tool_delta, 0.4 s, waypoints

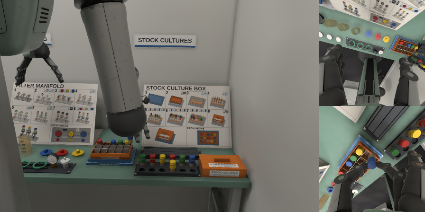R -115 400 873, 0 100 0, 69 0 -72, 17, tips 0 -19 145, 23 84 142, 0 16 146, -23 77 145. L -463 196 901, 0 100 0, 98 0 19, 126, tips 0 76 145, 23 -74 147, 0 -74 147, -23 -74 147. Base. Camera 529, 0 32 95, 100 -1 0

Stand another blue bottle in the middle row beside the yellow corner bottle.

R493481516501500500485t500509497i500498501m500487495r500500500 L500500500500500500500 B500500500
